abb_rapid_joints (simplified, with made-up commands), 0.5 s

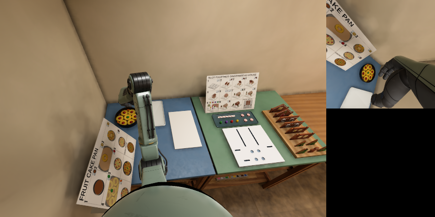R joints -15 31 118 16 -113 -65, 624 184 370, 43 -24 -87, 19 97 -17, 60, tips 20 17 149, 27 96 150, 5 96 149, -16 97 146. Torso joints 827. Base. Camera 110 7 925, 67 5 -74, 7 -100 0
MoveAbsJ [-15.1,30.5,117.6,16.1,-112.9,-64.6], v10, fine, tool0;
g_MoveTo 60.0;
Set_thumb [19.7,16.6,148.9];
Set_index [27.3,95.5,149.9];
Set_middle [5.3,96.0,149.3];
Set_ring [-15.9,96.6,145.5];
Set_torso [826.9];
Set_base [0.0,0.0,0.0];

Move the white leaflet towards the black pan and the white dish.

MoveAbsJ [-14.9,30.6,117.2,16.2,-112.6,-64.8], v400, fine, tool0;
g_MoveTo 59.8;
Set_thumb [19.8,17.4,148.4];
Set_index [27.3,95.5,150.4];
Set_middle [5.3,96.2,149.2];
Set_ring [-15.9,96.4,145.5];
Set_base [-120.1,-10.9,10.6];
